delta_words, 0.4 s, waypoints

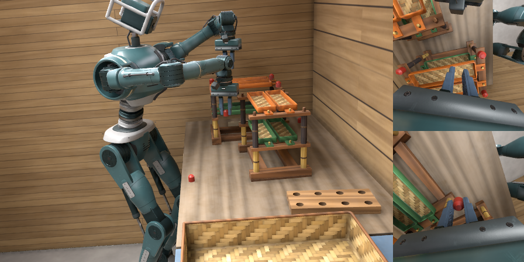R 90 478 1674, 0 100 0, -95 0 30, 22. L 125 313 1837, 0 100 0, -91 0 42, 18. Base. Camera 1478, -2 31 95, 100 8 0

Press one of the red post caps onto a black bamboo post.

R right 50 up 80 away 20 cw 19 close 22 L near 1 tipaway 0 B500500500
